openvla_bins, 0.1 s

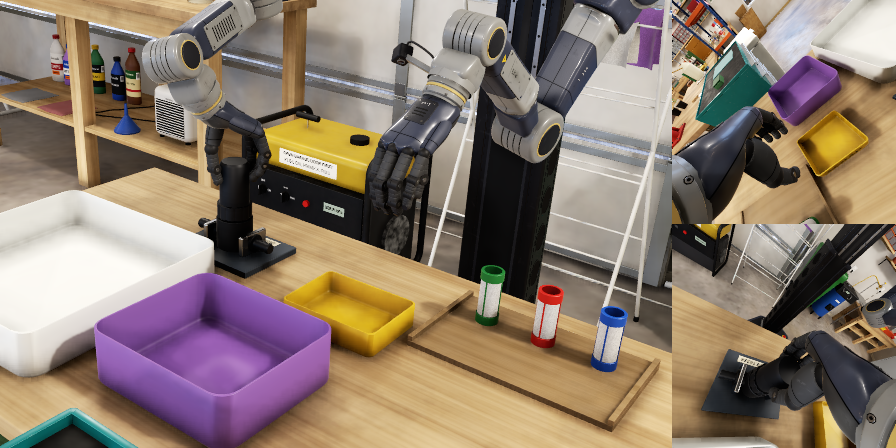R -169 -84 1368, -4 91 41, 78 -23 59, 45, tips 15 16 124, 21 77 126, 3 75 125, -12 67 122, -27 69 109. L 88 -39 1133, -5 91 40, 70 -26 67, 56, tips 15 -11 124, 21 -82 126, 4 -82 125, -12 -83 122, -28 -85 109. Base. Camera 1429, 5 -91 -41

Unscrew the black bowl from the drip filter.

128 128 128 127 156 141 132 128 126 128 128 129 128 128 129 128 128 129 128 128 129 128 128 128 128 128 128 128 149 128 128 128 128 128 128 128 128 128 128 128 128 128 128 128 128 128 128
